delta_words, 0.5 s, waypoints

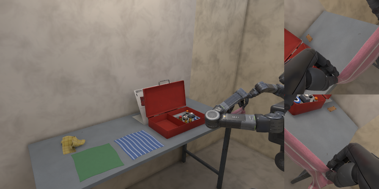R 827 655 1474, 0 100 0, -74 0 68, 0, tips 14 41 124, 22 52 126, 3 51 125, -13 47 122, -27 49 109. L 665 657 1368, 0 100 0, 32 0 -95, 0, tips 14 -41 125, 24 -50 126, 6 -51 125, -10 -43 56, -22 -42 51. Base. Camera 782, 0 34 94, 100 1 0

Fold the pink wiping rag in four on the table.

R left 3 down 48 away 4t503521491i497486494m501495497r500501500l500500500 L left 3 down 48 away 3t503481493i497510496m500508496r500500500l501500500
